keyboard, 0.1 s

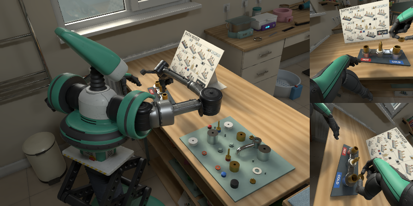R -21 814 1265, 4 100 -1, 13 0 99, 8, tips 18 30 107, 18 62 108, 6 44 64, -10 42 57, -22 41 52. L -219 854 1364, 36 89 -29, -70 5 -72, 96, tips 15 12 123, 21 -106 124, 4 -106 125, -13 -107 122, -28 -104 102. Base. Camera 927, -6 58 81, 100 10 0

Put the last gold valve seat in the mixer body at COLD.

R> a1 f6 x8
